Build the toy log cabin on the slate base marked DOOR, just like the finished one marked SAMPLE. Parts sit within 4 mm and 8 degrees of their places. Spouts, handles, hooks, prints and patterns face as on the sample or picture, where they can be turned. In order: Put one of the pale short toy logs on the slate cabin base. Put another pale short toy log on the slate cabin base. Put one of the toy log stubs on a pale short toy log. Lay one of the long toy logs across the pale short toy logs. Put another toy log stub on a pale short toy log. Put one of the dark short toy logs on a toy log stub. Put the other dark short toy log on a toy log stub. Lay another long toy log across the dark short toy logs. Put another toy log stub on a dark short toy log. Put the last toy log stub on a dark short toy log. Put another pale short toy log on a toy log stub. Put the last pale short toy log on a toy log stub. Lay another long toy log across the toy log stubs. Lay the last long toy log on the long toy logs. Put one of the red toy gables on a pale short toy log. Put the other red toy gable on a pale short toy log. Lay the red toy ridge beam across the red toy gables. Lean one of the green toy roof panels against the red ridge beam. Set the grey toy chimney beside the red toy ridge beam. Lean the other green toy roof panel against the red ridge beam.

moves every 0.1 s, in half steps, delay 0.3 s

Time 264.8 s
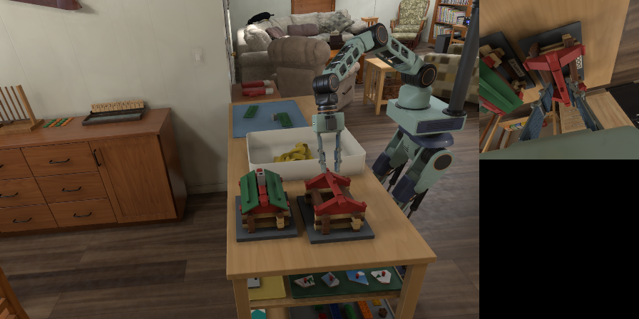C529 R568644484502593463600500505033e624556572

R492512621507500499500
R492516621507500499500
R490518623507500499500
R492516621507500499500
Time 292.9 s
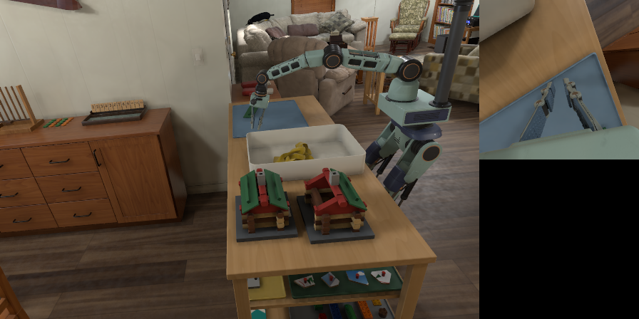C529 R506677658480598504404480521023e603586638

B500462500
B499461499
B499460499
B500460500
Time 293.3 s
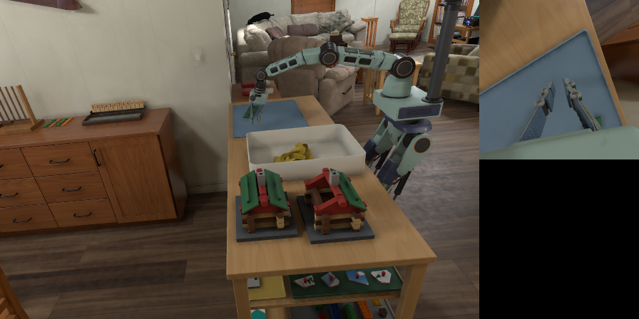C529 R505677674480598504404480521023e602586654

B500461500
B500461500
B500462499
B500462499
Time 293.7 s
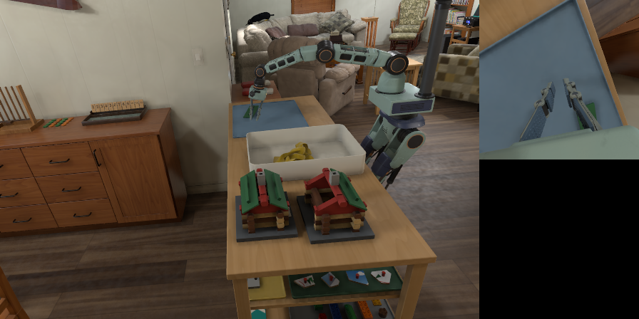C529 R505677692480598504404480521023e601586671

B500463500
B500464500
B500465500
B500467499
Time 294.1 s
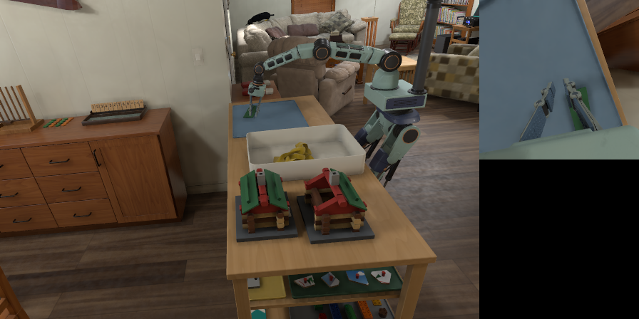C529 R504677709480598504404480521023e601586688

B500469499
B500471500
B500473500
B500474500
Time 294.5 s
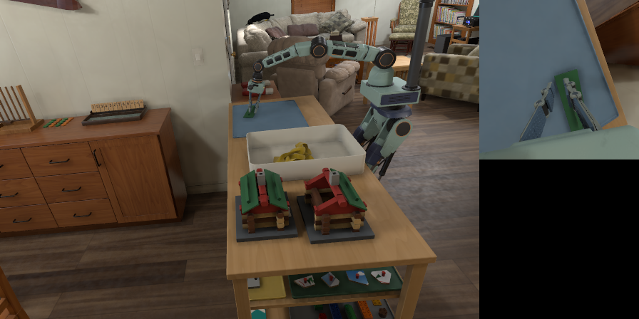C529 R503677725480598504404480521023e600586704

B500477500
B500480500
B500482500
B500484500
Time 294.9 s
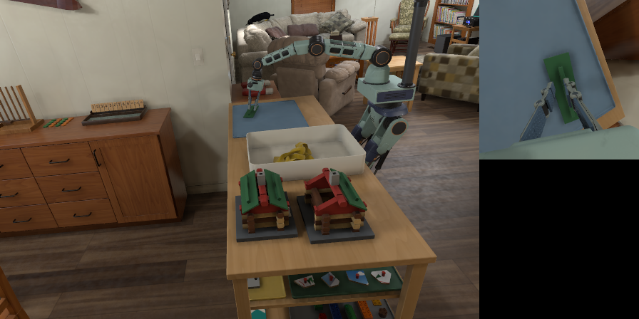C529 R503677737480598504404480521023e599586716

B500487499
B500490499
B500493500
hold
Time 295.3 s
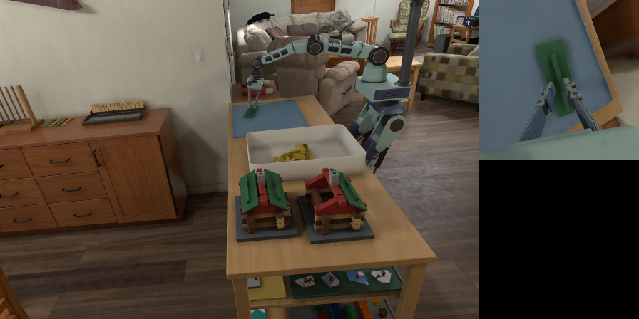C529 R502677745480598504404480521023e599586724

hold
hold
hold
hold
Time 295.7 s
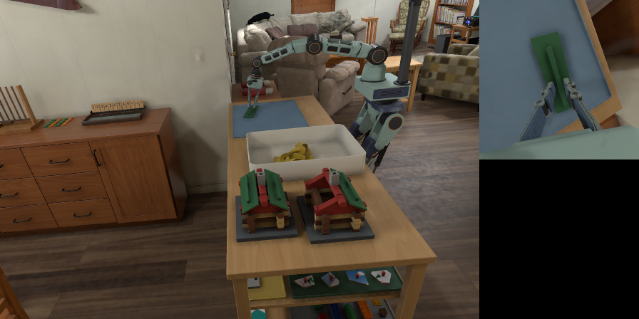C529 R502677748480598504404480521023e599586727

R500502494
R499508490500498500500
R496514493
R496520498
R496522501
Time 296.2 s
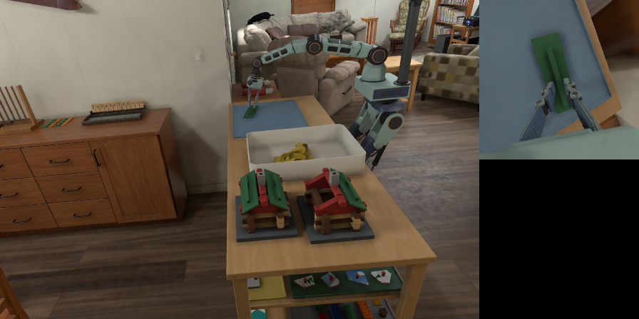C529 R502677748480598504404480521023e599586727

R494520500
R497514500
hold
R500502500
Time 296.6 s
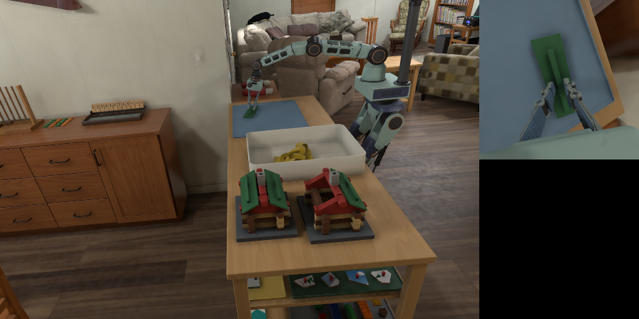C529 R501681747480598504404480521023e598589727

hold
hold
R500500500500500500477
hold
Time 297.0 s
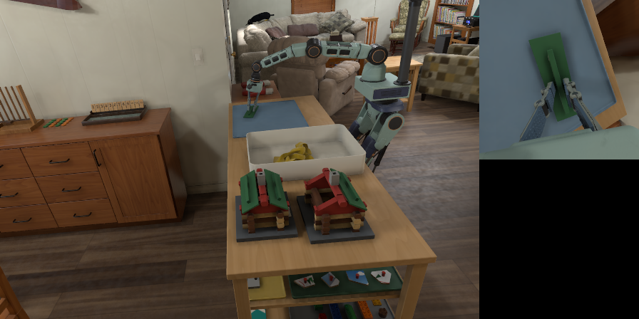C529 R501683747480598504404480521023e598591727

R500502500
hold
hold
hold
hold
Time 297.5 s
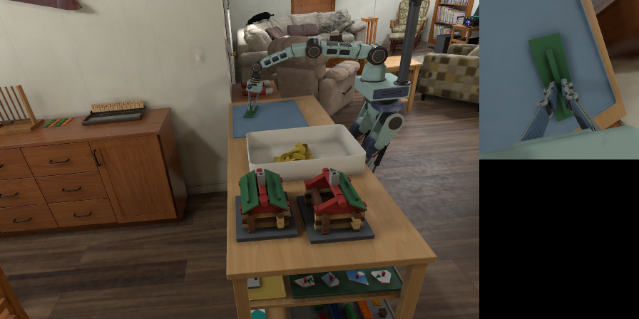C529 R501683747480598504404480521012e598591727

hold
R502482496500498500500
R506460489503494500500
R515438469509482497500
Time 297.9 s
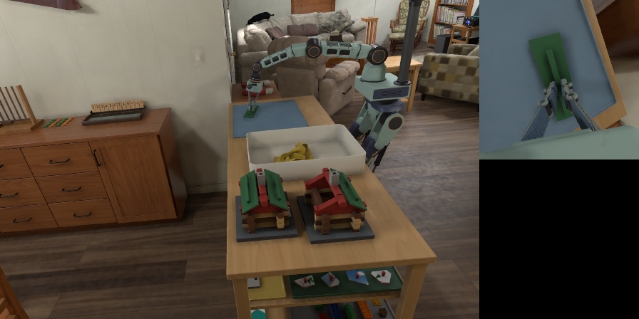C529 R501682747480598504404480521012e598591727

R526430450513472493500
R537432429516464490500
R546438415517460489500
R551446406517458489500
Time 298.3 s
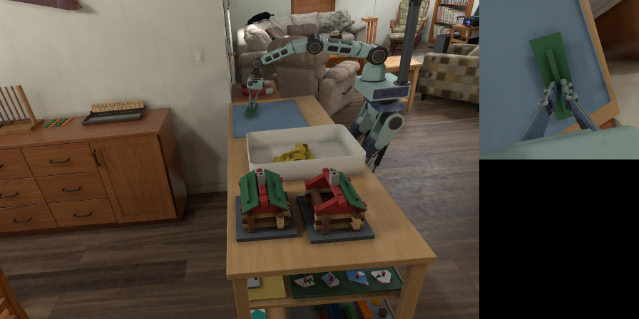C529 R503675744480598505403480514011e600583724

R551452403517458486500
R551454403516458485500
R551456403516458485500
R551456403514460486500
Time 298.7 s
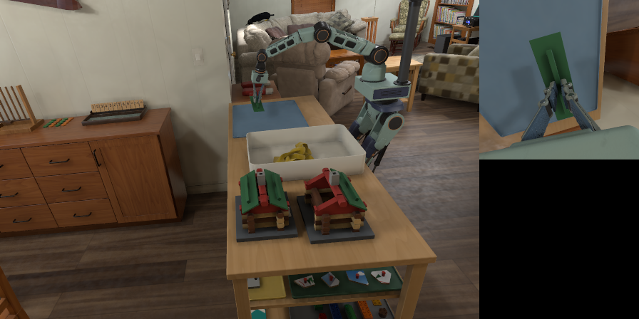C529 R512662726484598512402486483011e607566710

R551456403513460485500
R551456403514460483500
R551456403513460482500
R552456401513460482500
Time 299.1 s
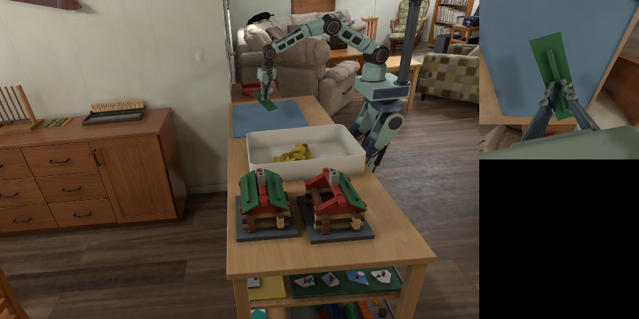C529 R524652705488597520412499452011e615557697

R550456405513460482500
R551456403512460480500
R553458402510460479500
R551460403510460479500
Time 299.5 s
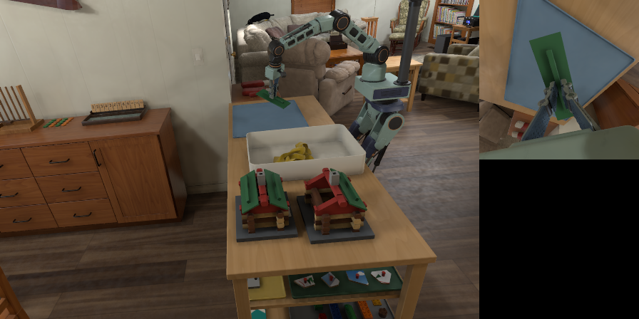C529 R536642684493596527432515428011e622552688

R550460405510462479500
R549468406510464479500
R547478410509466480500
R540490426506472483500
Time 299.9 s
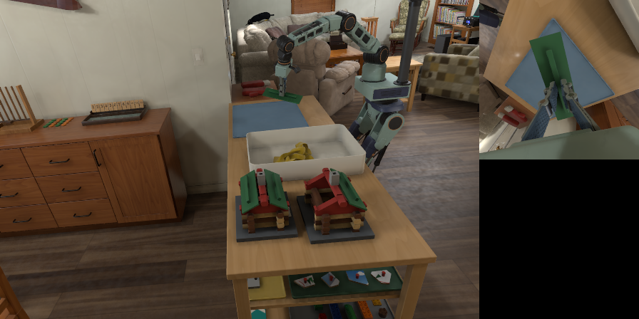C529 R547633663497594534460530413011e627554679

R532494444505480487500
R519498465503488492500
R509500480502492496500
R504500493500496497500
